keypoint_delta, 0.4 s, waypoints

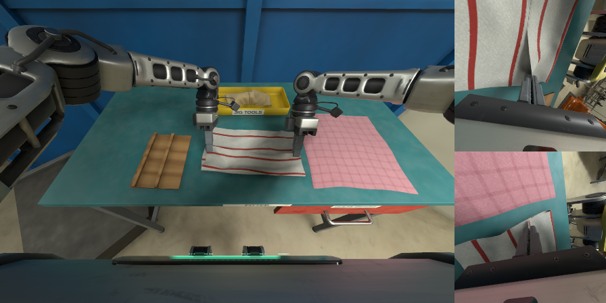R 226 410 282, 0 84 -55, -8 -54 -84, 2. L -59 410 303, 1 84 -55, -8 -54 -83, 2. Base. Head 0 55. Camera 1299, 0 82 57, 100 0 0

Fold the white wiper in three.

R500499498501506509499496493 L491500498500493490502505509 B500500500
